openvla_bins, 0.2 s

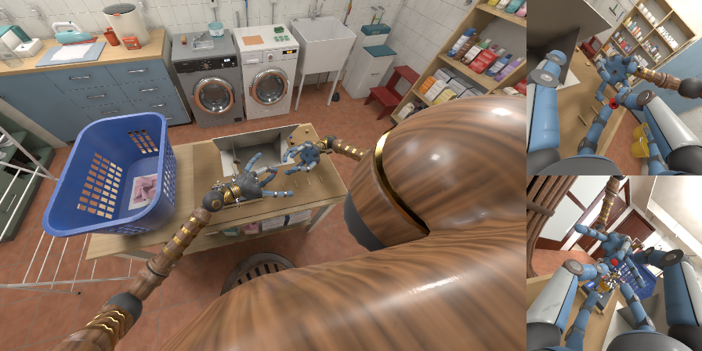R 126 -53 817, -81 43 -40, -59 -69 43, 38, tips 0 -29 179, 59 0 179, 0 29 178, -59 0 179. L 45 -12 776, 81 -39 43, 15 -58 -80, 13, tips 0 15 178, 116 0 177, 0 -17 178, -122 0 175. Base. Head -28 58. Camera 1659, 0 -52 -85

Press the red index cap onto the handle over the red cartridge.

128 128 128 128 128 128 49 128 128 128 128 128 128 128 128 128 128 128 128 140 122 134 129 133 121 1 128 128 128 128 128 128 128 128 128 128 128 128 128 128 128 128 128
